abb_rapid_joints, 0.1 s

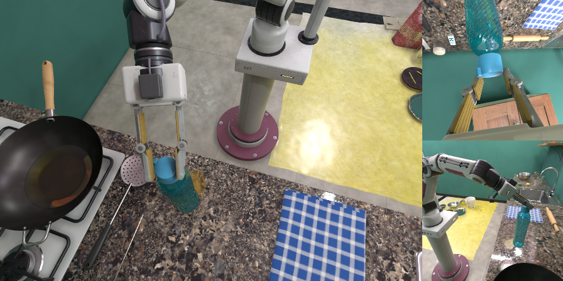R joints 17 32 63 -135 -46 120, 787 -90 1218, 77 29 -57, -36 93 -1, 43. Camera 888 46 1609, -41 -17 -90, -30 95 -4
MoveAbsJ [17.1,32.2,63.2,-135.0,-45.7,120.4], vmax, fine, tool0;
g_MoveTo 42.7;

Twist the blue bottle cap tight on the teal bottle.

MoveAbsJ [17.1,32.9,61.2,-137.1,-47.9,123.3], vmax, fine, tool0;
g_MoveTo 83.2;
